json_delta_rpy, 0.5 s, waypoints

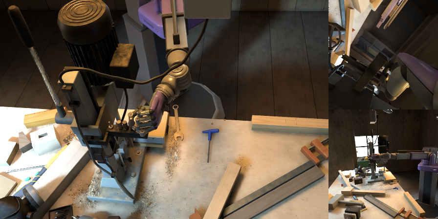R 630 -595 377, -34 -94 -4, 94 -34 2, 0, tips 17 37 104, 19 56 104, 7 32 72, -8 29 65, -17 31 58. Camera 1225 -795 1174, -56 31 -77, 59 80 -10

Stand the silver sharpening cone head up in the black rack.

{"arm": {"position": {"x": -0.4, "y": -0.2, "z": -13.9}, "rotation": {"roll": 0.5, "pitch": -0.4, "yaw": 0.0}, "thumb": {"thumb_x": 0.4, "thumb_y": 7.0, "thumb_z": -5.0}, "index": {"index_x": 2.3, "index_y": -9.1, "index_z": -5.9}, "middle": {"middle_x": 0.0, "middle_y": 0.0, "middle_z": -1.5}, "ring": {"ring_x": -0.9, "ring_y": 0.5, "ring_z": -2.3}, "little": {"little_x": 1.0, "little_y": 0.0, "little_z": 0.1}}}
